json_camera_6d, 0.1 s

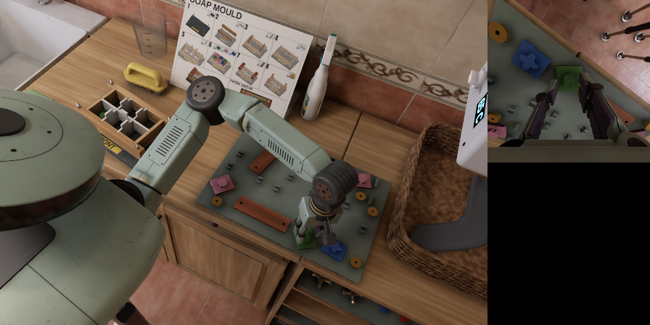R 166 177 931, -7 56 82, -99 8 -14, 36. Base. Camera 911, 7 -56 -82
{"arm": {"position": [0.166, 0.177, 0.931], "rotation": [0.145, 0.822, -0.550, -0.987, 0.080, -0.141], "gripper": 0.036}, "base": [0.000, 0.000, 0.000]}

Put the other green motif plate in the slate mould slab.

{"arm": {"position": [0.165, 0.183, 0.939], "rotation": [0.145, 0.822, -0.550, -0.987, 0.079, -0.141], "gripper": 0.036}, "base": [0.000, 0.000, -0.001]}
